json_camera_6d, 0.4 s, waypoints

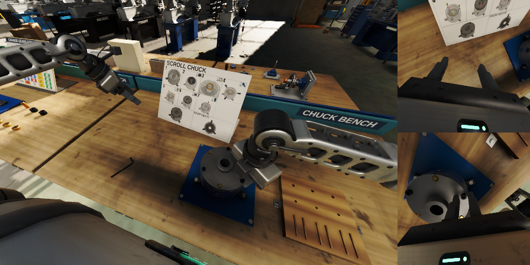R 133 138 394, 0 68 73, 49 64 -60, 21. L -256 -141 522, 42 38 83, 56 61 -56, 70. Base. Head 19 47. Camera 494, 0 -68 -73
{"right": {"position": [0.133, 0.138, 0.394], "rotation": [0.874, -0.355, 0.332, 0.486, 0.638, -0.597], "gripper": 0.021}, "left": {"position": [-0.256, -0.141, 0.522], "rotation": [0.717, -0.695, -0.039, 0.559, 0.608, -0.563], "gripper": 0.070}, "base": [0.000, 0.000, 0.000], "head": [0.327, 0.820]}

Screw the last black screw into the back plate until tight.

{"right": {"position": [0.133, 0.139, 0.394], "rotation": [0.167, -0.720, 0.673, 0.986, 0.122, -0.115], "gripper": 0.021}, "left": {"position": [-0.256, -0.141, 0.522], "rotation": [0.717, -0.696, -0.039, 0.559, 0.608, -0.563], "gripper": 0.070}, "base": [0.000, 0.000, 0.000], "head": [0.326, 0.818]}
